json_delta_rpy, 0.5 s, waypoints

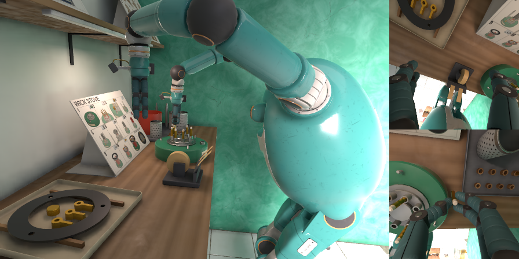R 559 -184 127, 5 -7 -100, 28 -96 8, 0, tips 0 -10 145, 12 10 148, -12 5 145. L 501 287 263, 1 0 -100, 50 -87 1, 126, tips 0 75 145, 12 -74 147, -12 -74 147. Base. Camera 148 945 386, 26 -94 -24, -96 -27 4

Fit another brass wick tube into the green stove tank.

{"right": {"position": {"x": -55.3, "y": 72.2, "z": 29.3}, "rotation": {"roll": 0.1, "pitch": 0.1, "yaw": 9.2}, "thumb": {"thumb_x": 0.0, "thumb_y": 4.1, "thumb_z": -2.2}, "index": {"index_x": 0.0, "index_y": -5.9, "index_z": -2.1}, "middle": {"middle_x": 0.0, "middle_y": -0.2, "middle_z": -0.8}}, "left": {"position": {"x": 0.2, "y": -0.2, "z": 0.1}}}
